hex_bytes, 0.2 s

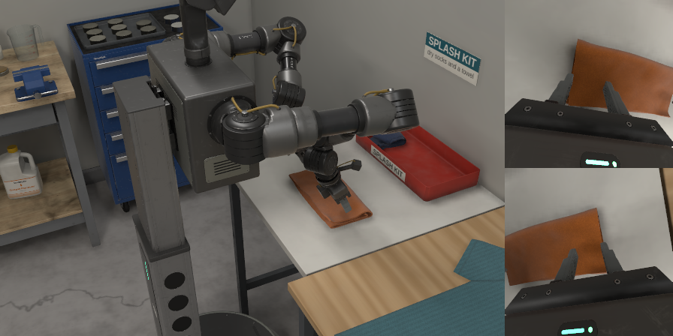R 219 1084 1410, 36 90 24, 37 10 -92, 44. L 131 1085 1633, 43 90 6, 37 -11 -92, 57. Base. Camera 1990, -3 56 83, 100 5 0

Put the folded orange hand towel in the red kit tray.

80080080080080080063E8017FA802800800800639800800800
